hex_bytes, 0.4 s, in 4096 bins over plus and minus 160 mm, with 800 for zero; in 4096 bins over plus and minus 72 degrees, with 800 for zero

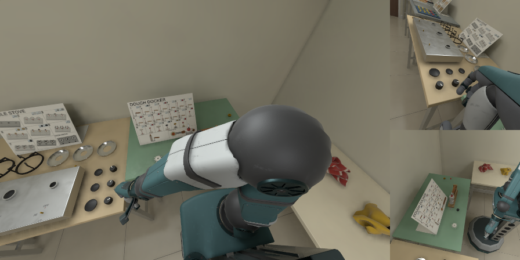R -275 595 116, -16 95 -26, -85 1 53, 36, tips 15 12 112, 15 82 113, 6 44 74. Base. Head -10 50. Camera 778, 0 77 64, 100 0 0

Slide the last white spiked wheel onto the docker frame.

3389AF9057927F99459D3800800800800800800800800800800800800800800
